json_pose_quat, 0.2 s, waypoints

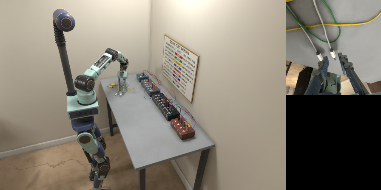R 361 365 53, -26 -48 -84, 88 -48 0, 33. Base. Camera 41 -1360 1098, 25 80 -54, 95 -30 0
{"arm": {"position": [0.361, 0.365, 0.053], "rotation": [0.146, 0.824, 0.490, -0.245], "gripper": 0.033}, "base": [0.000, 0.000, 0.000]}

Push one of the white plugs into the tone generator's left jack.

{"arm": {"position": [0.357, 0.359, 0.030], "rotation": [0.153, 0.821, 0.487, -0.256]}, "base": [0.000, 0.000, -0.001]}
